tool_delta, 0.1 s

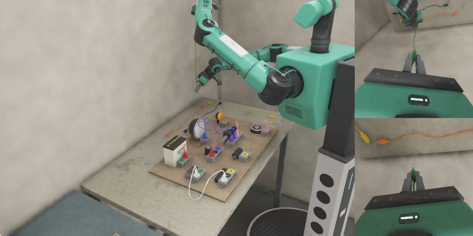R 82 725 1786, -53 81 25, -43 0 -90, 11. L 104 337 1763, -16 97 20, -78 0 -62, 11. Base. Camera 1740, -3 46 89, 100 6 0

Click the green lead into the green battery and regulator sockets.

R500500500500500500489 L500500500500500500489 B500500501
